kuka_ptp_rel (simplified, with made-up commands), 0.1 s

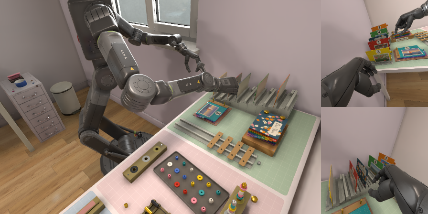R joints 13 61 -32 96 16 -19 78, 526 -362 144, 45 36 -81, 88 -30 36, 10, tips 15 29 124, 15 64 125, 6 44 74, -10 40 66, -22 39 60. L joints 41 21 -58 86 52 -44 16, 491 -41 116, -6 -37 -93, -80 58 -18, 31, tips 15 -24 124, 21 -70 125, 4 -69 125, -12 -70 122, -28 -72 109. Torso joints 394. Base. Camera 1 -998 644, 21 77 -60, 95 -31 -7

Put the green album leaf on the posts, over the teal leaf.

R: PTP_REL {A1 -0.50, A2 -2.57, A3 3.06, A4 -1.49, A5 0.03, A6 -0.77, A7 2.40}
R: GRIP(9.5)
